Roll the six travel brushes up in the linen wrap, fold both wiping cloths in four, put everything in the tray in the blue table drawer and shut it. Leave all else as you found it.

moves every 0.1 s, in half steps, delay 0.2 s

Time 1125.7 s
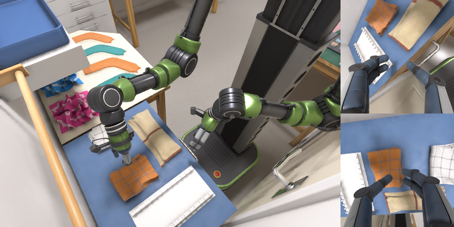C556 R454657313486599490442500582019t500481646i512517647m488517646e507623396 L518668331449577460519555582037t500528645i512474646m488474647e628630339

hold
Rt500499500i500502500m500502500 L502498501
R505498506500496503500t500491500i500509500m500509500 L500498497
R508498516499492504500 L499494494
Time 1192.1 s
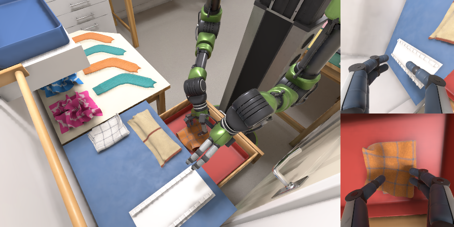C556 R525704367489599492442500582052t500465646i512534647m488534647e544633468 L514642304433557452524577559037t500528645i512474646m488474647e608634368

hold
R499498502t500508500i500492500m500492500 L504502508504496501500t500501500i500499500m500499500
R493496503t500502500i500499500m500498500 L507506515510492500500
R486494502t500506499i500495499m500495499 L512510525516488499500
R480494503t500506500i500494500m500494500 L516514533523484499500
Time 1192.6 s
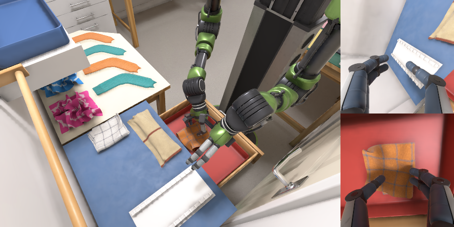C556 R525704367489599492442500582050t500466646i512533647m488533647e544633468 L514642304434558452523577560037t500528645i512473646m488473647e608634368

R476494503t500505500i500495500m500495500 L520518538527478500500
R473492503t500505500i500495500m500495500 L522520542530476499500
R473492503i500498500m500498500 L522522545531476497500
R473492503t500507498i500495499m500495499 L522522545531476497500
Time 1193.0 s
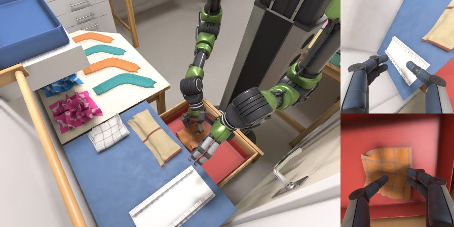C556 R521703368489599492442500582036t500473646i512526647m488526647e544633467 L517645310439564454517568571039t500528646i512473646m488473647e610634370

R473492503t500502500i500498500m500498500 L522522545533476499500
R473492503t500506499i500495499m500495499 L522524545532474500500
R475492504t500498501i500500501m500500501 L525526547530474499500
R478494504 L526528550528474498500
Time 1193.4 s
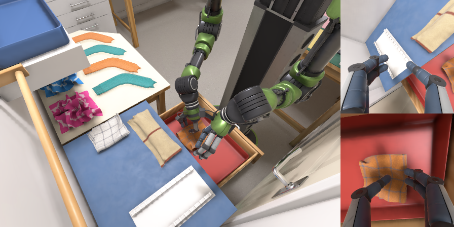C556 R516702368489599492442500582027t500479645i512523646m488523646e545634465 L520649318446573458506552585039t500528646i512473646m488473647e614634372

R483494503 L529530552528474498500
R486494502 L528532554526476498500
R490496503t500499500m500500499 L528532554523476499500
R490496503i500500499 L528532554520476499500
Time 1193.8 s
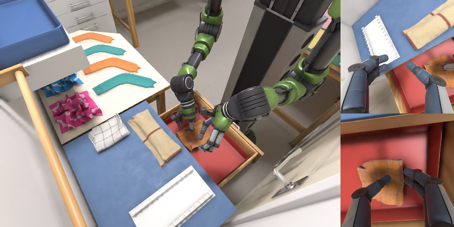C556 R512701368489599492442500582028t500477645i512523647m488522647e545634464 L525655327454581464491536593039t500528646i512473646m488473647e620632375

L530532555518476498500
R495496504 L531532554518478498500
L529532552517478497500
R497498505 L529532552516478499500
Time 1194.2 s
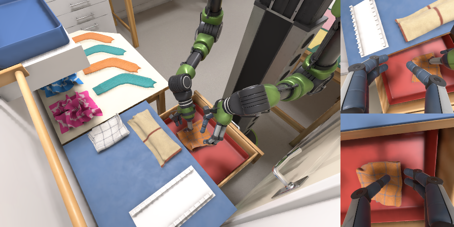C556 R510700369489599492442500582029t500477645i512522646m488522646e545634464 L530661336460586469477523594039t500528646i512473646m488473647e629630379

R496498502 L528534554516478499500
R496498502 L529534552516478499500
R496498502 L526536553517478497500
L526536553517480497500
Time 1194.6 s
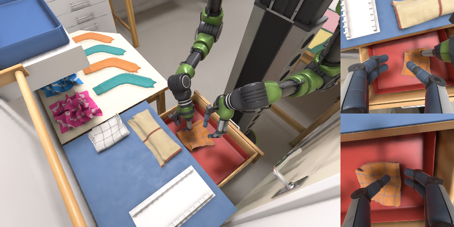C556 R509700369489599492442500582029t500477645i512523646m488522646e545634464 L535667346465590472464514592039t500528646i512473646m488473647e639626381

R498500503 L522538552516482499500
L520540551514482498500
R499500502 L516544550512484496500
R499500502 L511548547511488495500
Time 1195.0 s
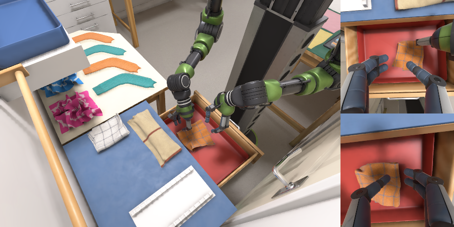C556 R508700369489599492442500582029t500477645i512523646m488522646e545634464 L540675357471593478451505587039t500528646i512473646m488473647e649622377

L503550544508492496500
R499500502 L499554543508494496500
L493554541506496495500
R499502502 L491556540506498495500
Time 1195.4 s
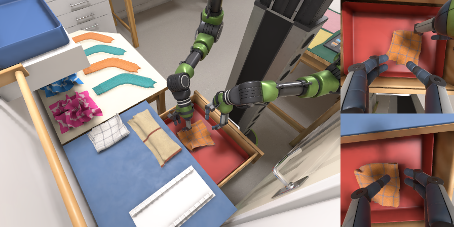C556 R508700370489599492442500582029t500477645i512523646m488522646e545634464 L542684365475595481444502583039t500528646i512473646m488473647e651622369

R500504500 L488554541506498495500
R500508500 L488554541505498496500
R503512500 L483550542504498498500
R502518501 L480548542502498497500
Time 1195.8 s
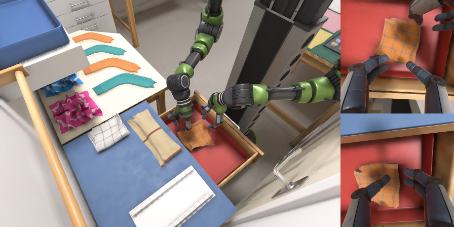C556 R508700370489599492442500582029t500477645i512523646m488522646e545634464 L540693371478596484443501582039t500528646i512473646m488473647e647624364

R503522500 L476544542501500498500
R503524500 L475540539
R503522500 L480530532
R502516501 L484522523
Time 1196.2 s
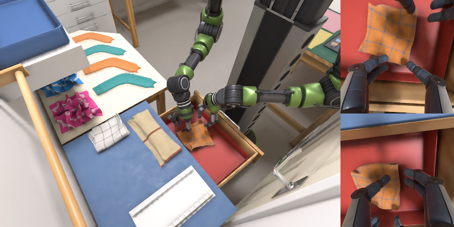C556 R508704369489599492442500582029t500477645i512523646m488522646e545634463 L536703380480597485442501581039t500528646i512473646m488473647e639628359

L492512514
R502502501
hold
hold
